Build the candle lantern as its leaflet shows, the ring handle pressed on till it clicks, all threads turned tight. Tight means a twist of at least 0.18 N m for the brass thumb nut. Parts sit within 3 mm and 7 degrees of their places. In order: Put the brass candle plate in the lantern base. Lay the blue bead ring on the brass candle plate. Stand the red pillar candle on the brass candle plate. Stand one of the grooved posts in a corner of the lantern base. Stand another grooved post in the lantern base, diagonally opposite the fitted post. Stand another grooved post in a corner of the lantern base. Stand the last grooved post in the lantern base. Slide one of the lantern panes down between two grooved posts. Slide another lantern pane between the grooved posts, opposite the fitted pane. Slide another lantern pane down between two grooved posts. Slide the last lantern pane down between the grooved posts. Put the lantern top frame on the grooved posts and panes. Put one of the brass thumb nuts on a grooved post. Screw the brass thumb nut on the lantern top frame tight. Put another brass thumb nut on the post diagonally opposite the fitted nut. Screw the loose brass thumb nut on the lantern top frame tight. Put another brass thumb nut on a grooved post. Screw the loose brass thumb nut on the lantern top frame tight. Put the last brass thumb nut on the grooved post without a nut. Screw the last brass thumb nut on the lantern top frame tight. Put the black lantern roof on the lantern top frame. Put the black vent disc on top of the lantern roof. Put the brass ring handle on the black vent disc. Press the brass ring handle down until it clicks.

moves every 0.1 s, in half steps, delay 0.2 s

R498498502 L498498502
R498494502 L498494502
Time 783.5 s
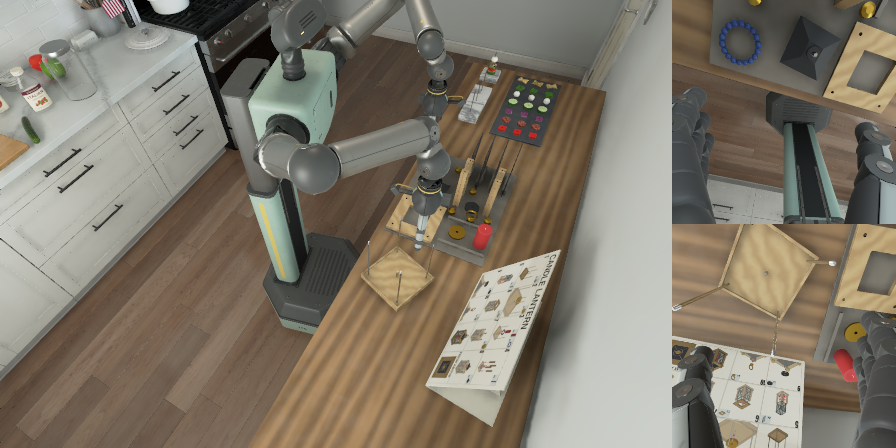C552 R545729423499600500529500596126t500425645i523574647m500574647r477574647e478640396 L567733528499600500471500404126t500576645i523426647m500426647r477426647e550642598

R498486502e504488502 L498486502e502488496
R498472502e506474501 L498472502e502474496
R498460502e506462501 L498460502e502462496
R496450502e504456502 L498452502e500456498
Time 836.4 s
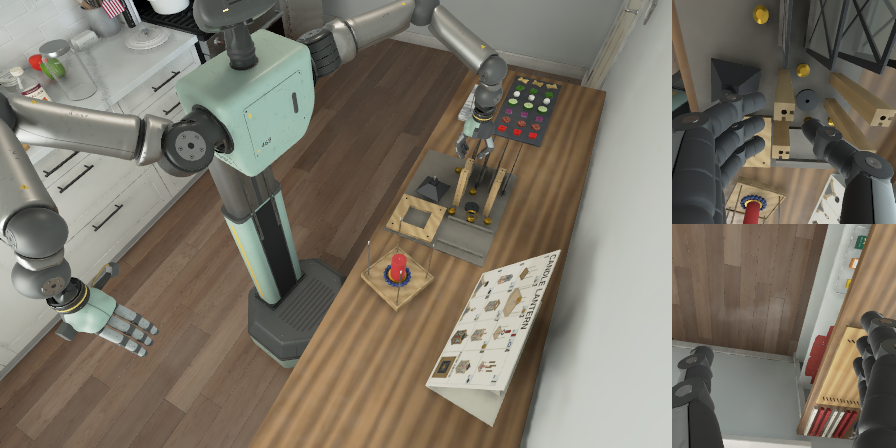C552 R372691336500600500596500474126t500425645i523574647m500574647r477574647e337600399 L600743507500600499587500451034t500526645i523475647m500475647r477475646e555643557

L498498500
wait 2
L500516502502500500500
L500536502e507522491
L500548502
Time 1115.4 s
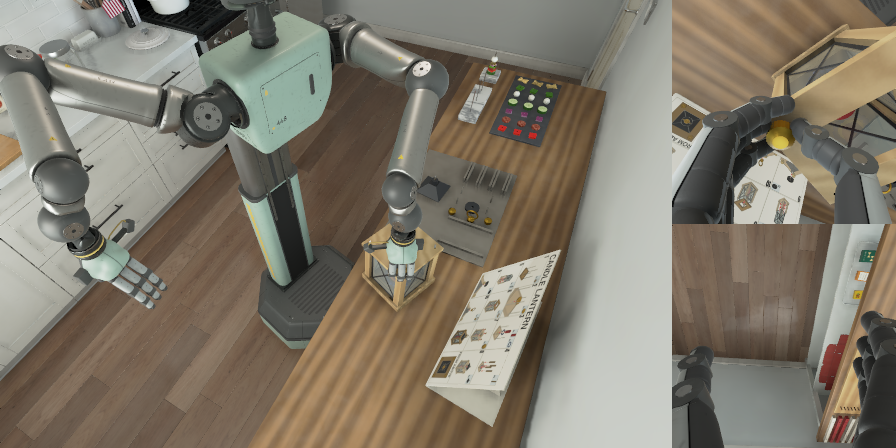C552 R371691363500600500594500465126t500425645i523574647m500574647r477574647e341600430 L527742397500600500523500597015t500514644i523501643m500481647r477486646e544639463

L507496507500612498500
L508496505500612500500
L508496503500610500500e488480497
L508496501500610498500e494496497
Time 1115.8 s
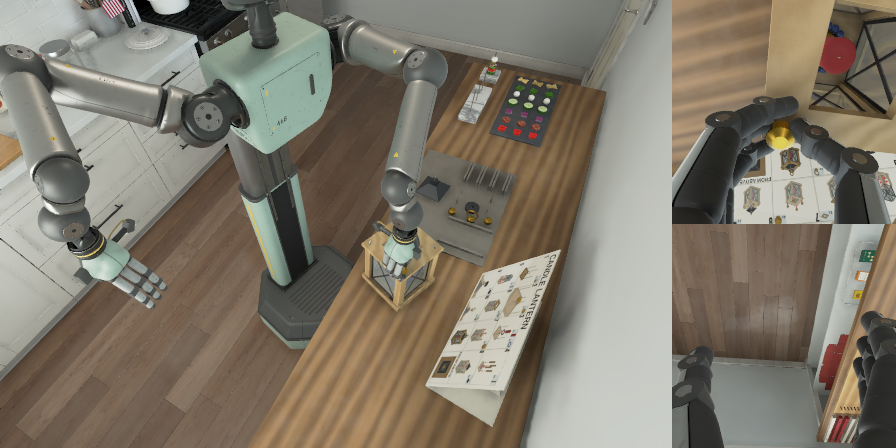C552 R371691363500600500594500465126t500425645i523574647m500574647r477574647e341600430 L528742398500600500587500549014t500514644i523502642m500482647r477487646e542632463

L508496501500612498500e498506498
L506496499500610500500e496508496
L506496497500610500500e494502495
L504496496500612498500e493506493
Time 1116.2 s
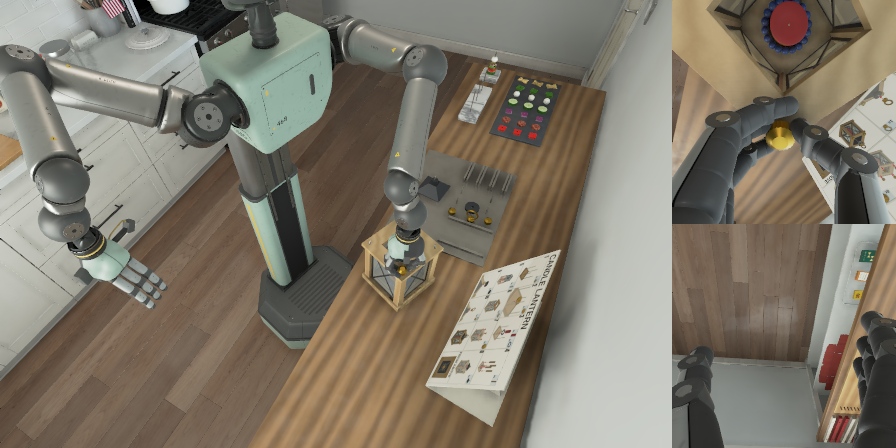C552 R371691363500600500594500465126t500425645i523574647m500574647r477574647e341600430 L530742398499600500595501470014t500514644i523502642m500482647r477487646e542632463

L502496496500610498500e493508493
L501496494500612500500e491506493
L498498496498612500500e491502493
L498496496498612498500e493508493
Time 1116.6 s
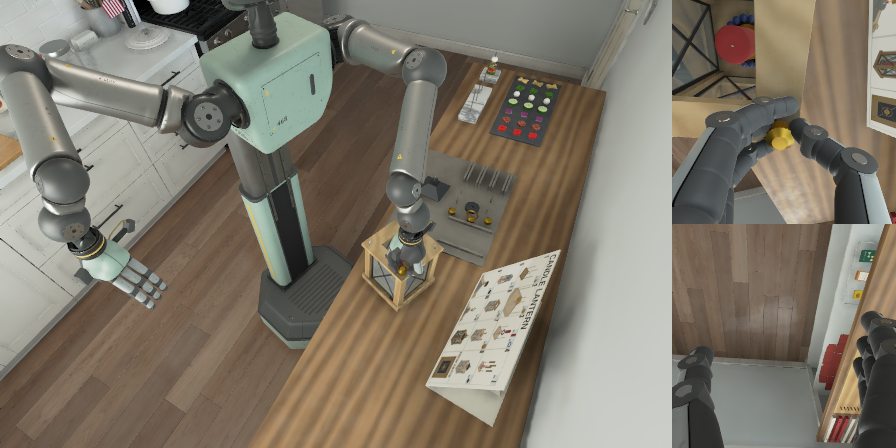C552 R371691363500600500594500465126t500425645i523574647m500574647r477574647e341600430 L531742396499600501542501409014t500513644i523502642m500482647r477486646e541633462

L496496496500612498500e493512493
L494496497500612500500e491506493
L494498499500610500500e494506495
L498498502498580500500
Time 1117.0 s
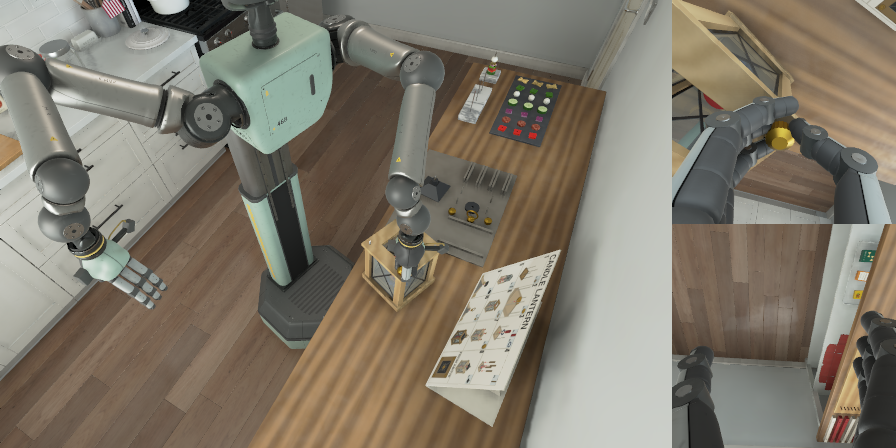C552 R371691363500600500594500465126t500425645i523574647m500574647r477574647e341600430 L530742394499600500463500407013t500513644i523502642m500482647r477486646e539634461

L500496504498536500500e498504498
hold
hold
L500498504500520500500
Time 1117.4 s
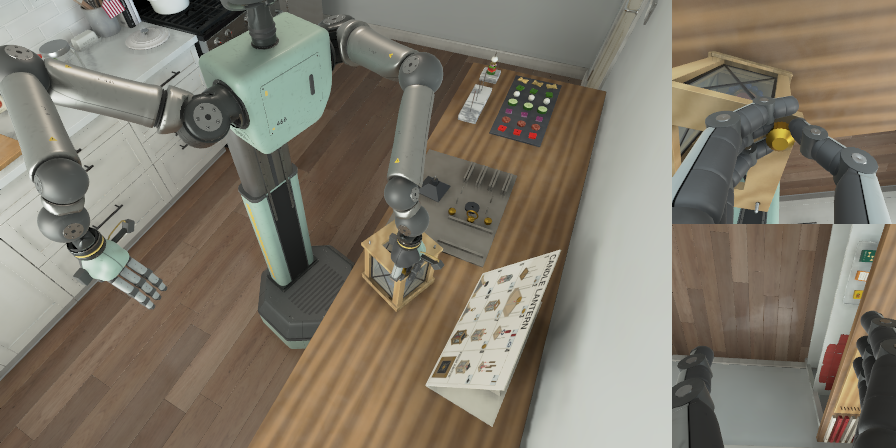C552 R371691363500600500594500465126t500425645i523574647m500574647r477574647e341600430 L530742393499600500433500426012t500513644i523502642m500483646r477486646e539635461

L498498504500542498500e492502495
L498498504500550498500
L497498506500548500500
L499498506500532500500
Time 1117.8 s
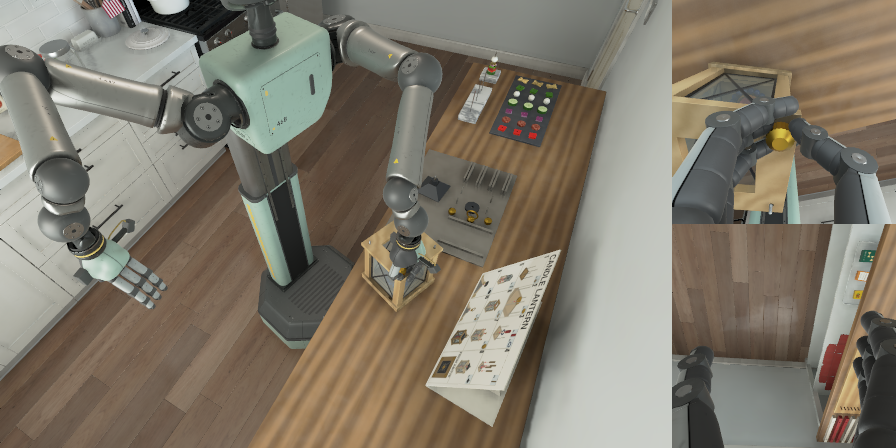C552 R371691363500600500594500465126t500425645i523574647m500574647r477574647e341600430 L529742393500600500418500443012t500513644i523502642m500483646r477486646e538635460

hold
L506498505498502500500
hold
hold
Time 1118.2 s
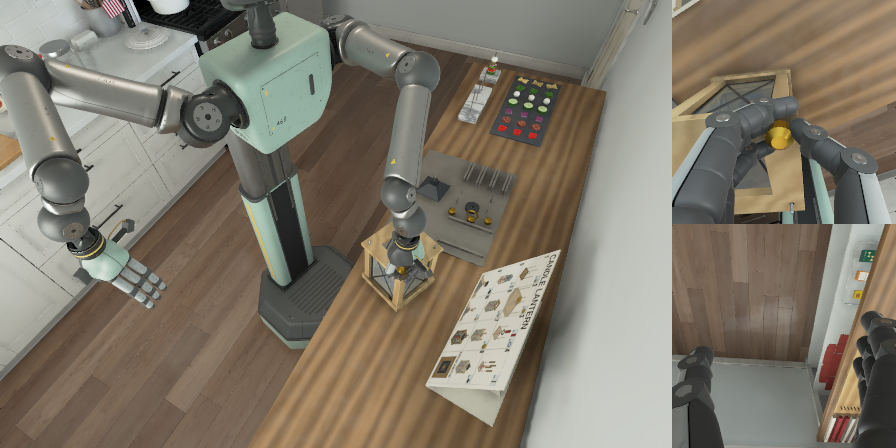C552 R371691363500600500594500465126t500425645i523574647m500574647r477574647e341600430 L528742393500600501410500455014t500513644i523502642m500482647r477487646e538634460

hold
L504498504500520500500e502514498
L502498504500540500500
L500498504500548500500
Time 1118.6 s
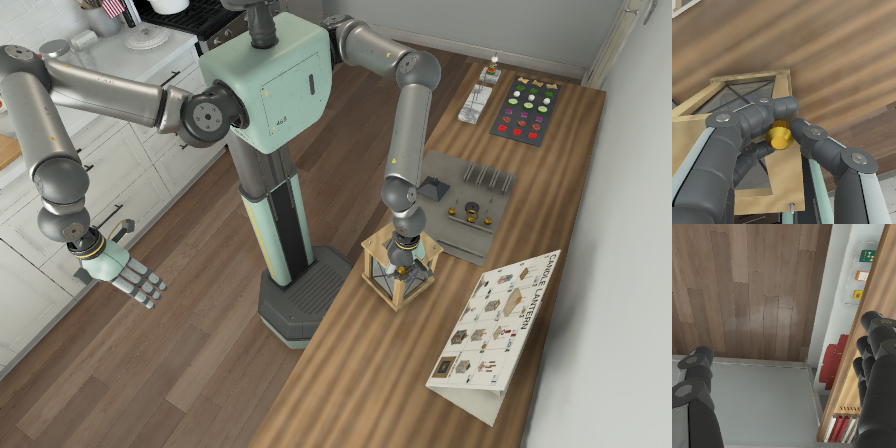C552 R371691363500600500594500465126t500425645i523574647m500574647r477574647e341600430 L529742393500600500410500457014t500513644i523502642m500482647r477488646e538634460

L500498504498548500500m500515494r500509496
L502498504498530500500
hold
hold
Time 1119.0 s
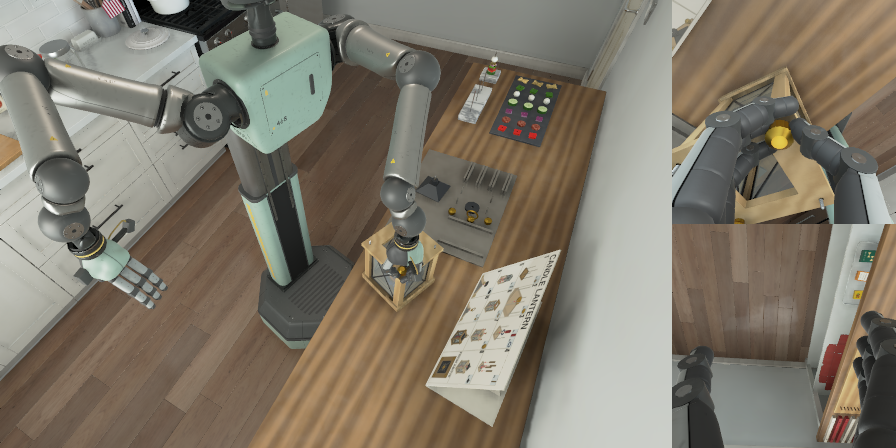C552 R371691363500600500594500465126t500425645i523574647m500574647r477574647e341600430 L528742394500600500401500488014t500513644i523502642m500481646r477489645e538633460

L499498506500522500500
L497498506500542500500
L497498506500552500500
L497498506500550500500
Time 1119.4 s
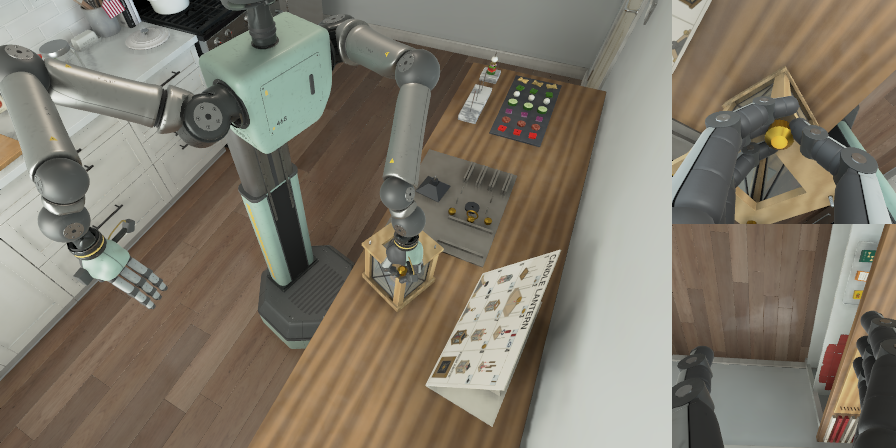C552 R371691363500600500594500465126t500425645i523574647m500574647r477574647e341600430 L528742394500600500400500504015t500513644i523502642m500481646r477490645e537632460

L500496504498530500500t500482491m500518494r500506498
hold
L502498502500504500500
hold
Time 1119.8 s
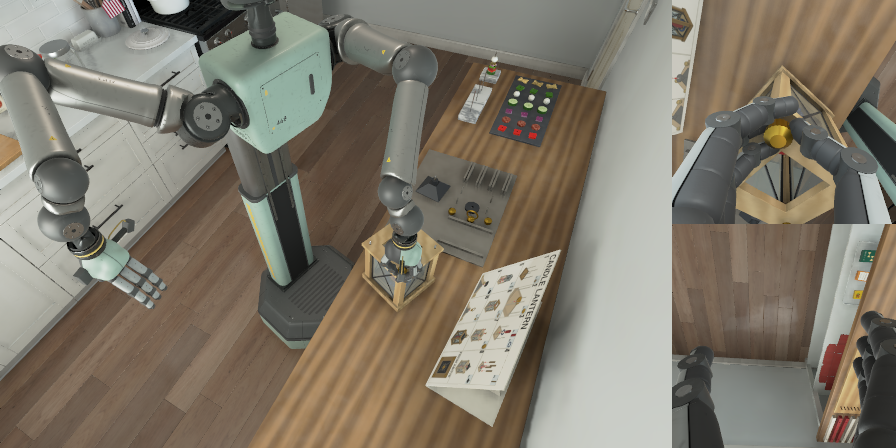C552 R371691363500600500594500465126t500425645i523574647m500574647r477574647e341600430 L527742394500600500403500525016t500513644i523502642m500479647r477491645e536630460

hold
L502498504500516500500
L502498504500530500500
L500498504500536500500
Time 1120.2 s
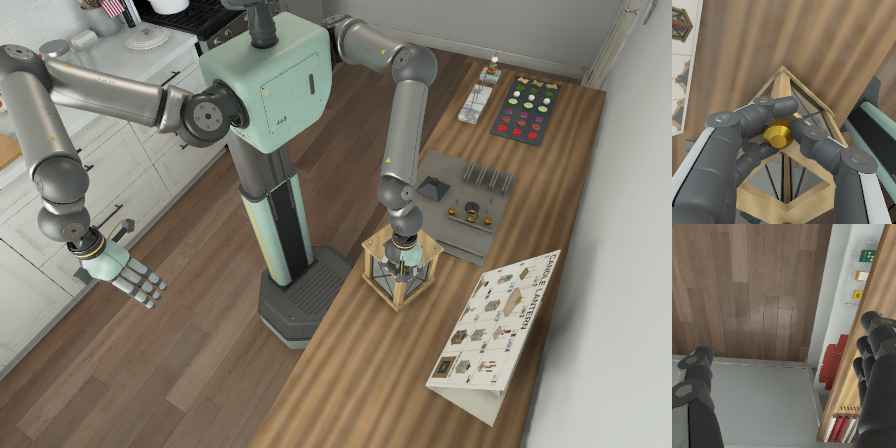C552 R371691363500600500594500465126t500425645i523574647m500574647r477574647e341600430 L527742394500600500404500526016t500513644i523502642m500479647r477491645e535630460

L502498504500534500500m500520493r500504498
L502498502500522502500
Lr500502499
hold
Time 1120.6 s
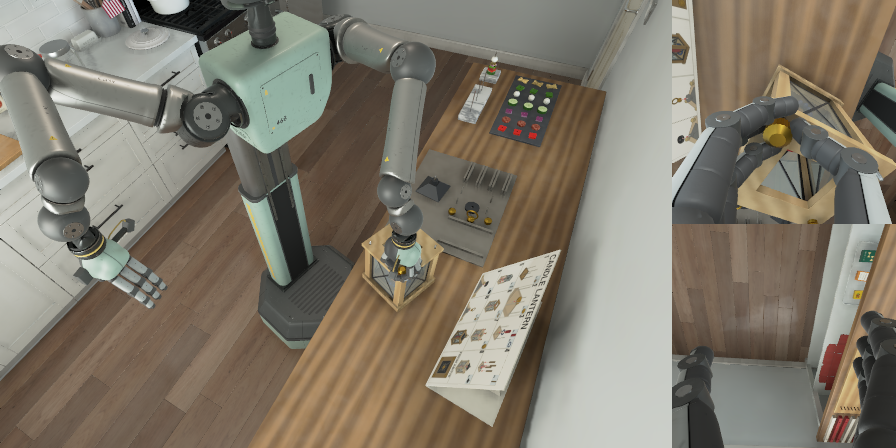C552 R371691363500600500594500465126t500425645i523574647m500574647r477574647e341600430 L527742395500600500412500547018t500513644i523502642m500478647r477493645e534628460

hold
Lm500522492r500500501
hold
L502498500500492500500
L502498500500486500500t500486494m500517495
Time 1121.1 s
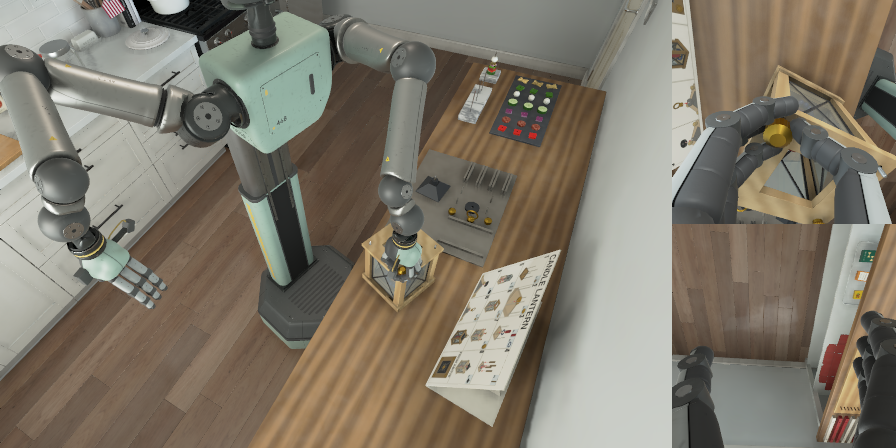C552 R371691363500600500594500465126t500425645i523574647m500574647r477574647e341600430 L527742395499600500413499549018t500513644i523502642m500478647r477493645e534628460

L502498500498482500500t500495498m500506498
L502498500498482500500t500501500m500499500r500500499
L500500500500488500500i500499500r500500499
L500500500i500498500m500499500r500499499
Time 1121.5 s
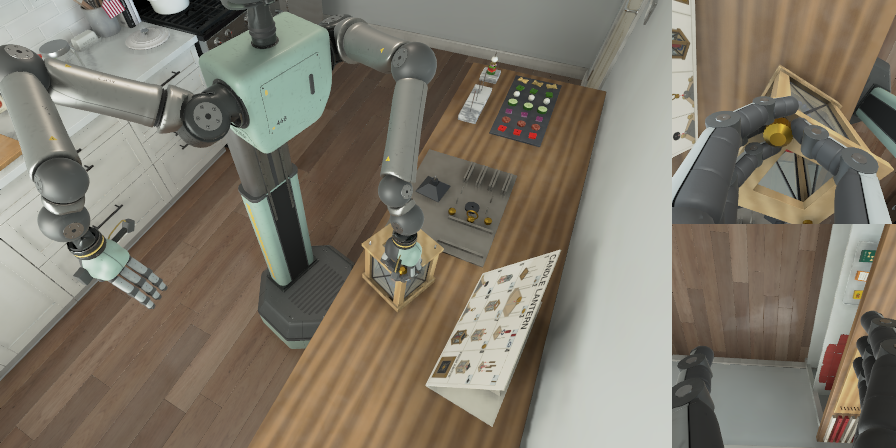C552 R371691363500600500594500465126t500425645i523574647m500574647r477574647e341600430 L527742395500600500408500540019t500515644i523502642m500478647r477492646e535628460

Lt500500499m500499500
Lt500502499i500496500m500497500r500496500
Lt500507500i500488502m500494500r500488501
Lt500511500i500480504m500491500r500482502
Lt500509501i500480504m500491500r500480502
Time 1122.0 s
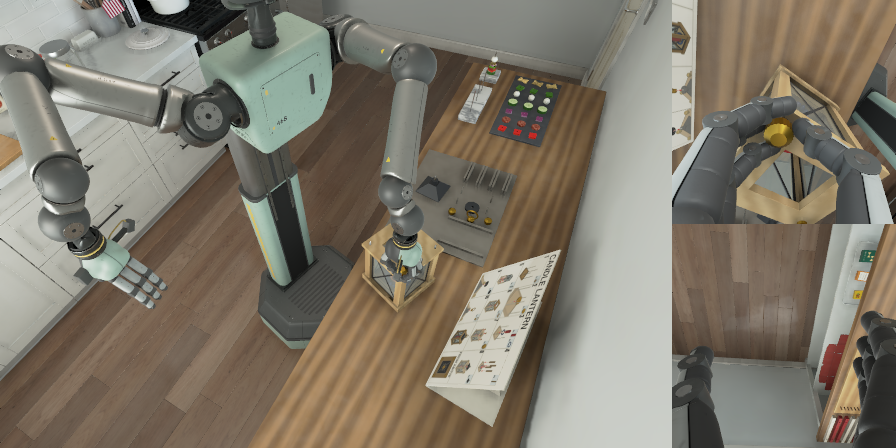C552 R371691363500600500594500465126t500425645i523574647m500574647r477574647e341600430 L527742395500600500407500537023t500517644i523500642m500476647r477491644e535629460

Lt500505500i500485503m500497499r500489501
Lm500501499r500498500
L499498506500498500500i500496501m500504500r500503500
L500496504500492500500m500504500
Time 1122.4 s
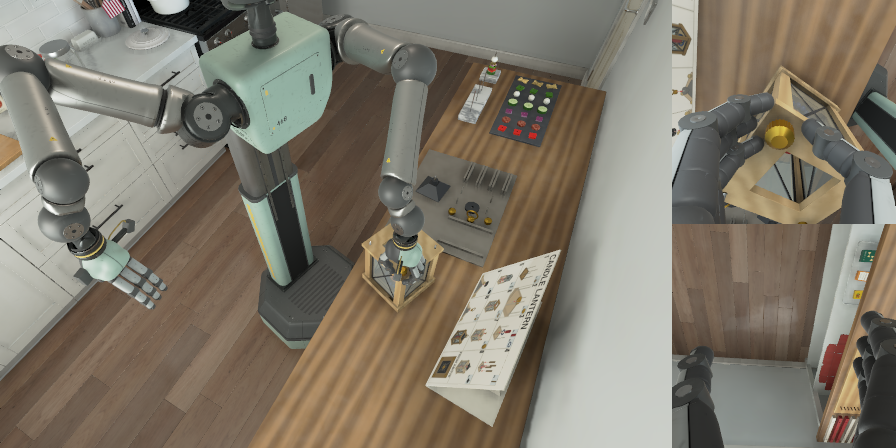C552 R371691363500600500594500465126t500425645i523574647m500574647r477574647e341600430 L527743394500600500407500537040t500526645i523480646m500468647r477473646e535629460

L500498502500468500500m500504500
L502498500498436500500i500499500m500503500
L506498499498420502500m500503500
L508496499500414502500i500501500m500501500
